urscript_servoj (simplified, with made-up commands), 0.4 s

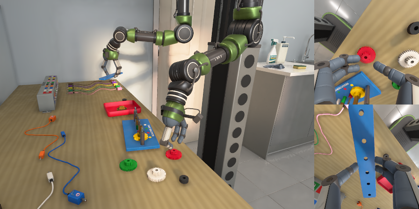R joints 20 -11 105 -15 -58 -156, 424 -368 145, -2 1 -100, -77 64 2, 33, tips 0 -26 145, 12 25 146, -12 25 146. L joints 16 -16 92 -16 -44 -152, 372 322 40, -7 -5 -100, 81 58 -8, 27, tips 0 23 129, 12 -22 131, -12 -21 131. Torso joints 835. Base. Camera 649 807 374, -38 -86 -33, -92 40 2
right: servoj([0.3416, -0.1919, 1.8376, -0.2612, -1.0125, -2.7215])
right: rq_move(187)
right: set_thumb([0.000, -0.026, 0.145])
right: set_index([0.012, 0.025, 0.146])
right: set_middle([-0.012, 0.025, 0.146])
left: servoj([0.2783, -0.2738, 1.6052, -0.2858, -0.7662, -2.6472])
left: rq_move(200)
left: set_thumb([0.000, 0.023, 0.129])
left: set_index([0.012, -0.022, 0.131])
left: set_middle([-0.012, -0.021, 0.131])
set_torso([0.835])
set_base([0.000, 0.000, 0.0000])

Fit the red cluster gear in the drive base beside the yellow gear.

right: servoj([0.3415, -0.1920, 1.8391, -0.2612, -1.0137, -2.7217])
right: rq_move(218)
right: set_thumb([0.000, -0.006, 0.138])
right: set_index([0.012, 0.008, 0.141])
right: set_middle([-0.012, 0.007, 0.140])
left: servoj([0.2756, -0.2489, 1.4937, -0.3169, -0.6837, -2.6044])
left: rq_move(199)
set_base([0.000, 0.000, -0.0001])
